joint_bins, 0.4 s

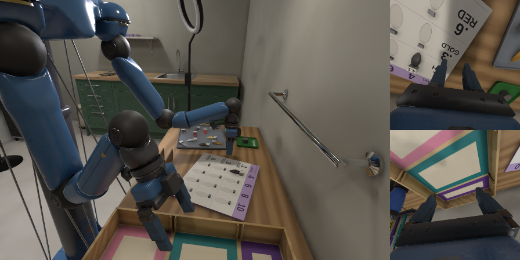R joints 15 5 137 0 -114 0, 462 -316 189, 44 -12 -89, 25 97 0, 94. L joints 5 27 84 0 -110 -2, 587 261 68, 1 0 -100, -6 100 0, 38. Torso joints 638. Base. Camera 539 -617 540, -13 91 -39, 99 15 2

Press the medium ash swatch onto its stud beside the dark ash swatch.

128 128 128 128 128 128 255 174 111 156 127 118 140 103 128 128 128 128
